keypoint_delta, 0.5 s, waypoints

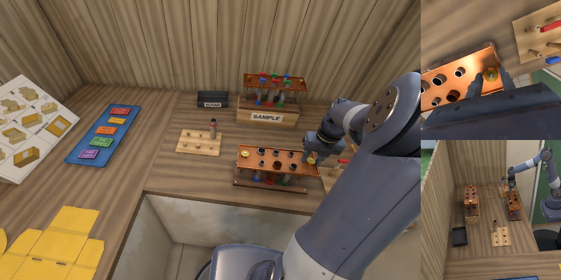R 369 550 393, 0 100 0, 98 0 -22, 39. Base. Camera 702, 0 74 67, 100 0 0

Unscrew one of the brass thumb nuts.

R500500500518500491482500507 B500500500
